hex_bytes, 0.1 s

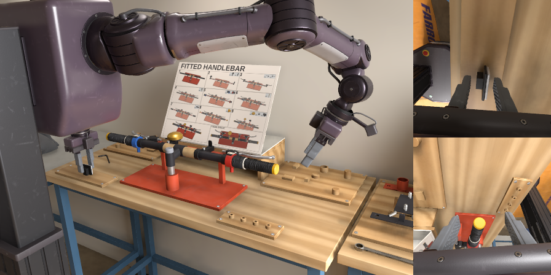R 244 384 947, -47 86 17, -33 0 -94, 70. L -455 516 1270, 0 100 0, 56 0 83, 35. Base. Camera 545, -2 32 95, 100 5 0

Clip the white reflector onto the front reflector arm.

8008008008008008005C4800800800800800800FFF800800800
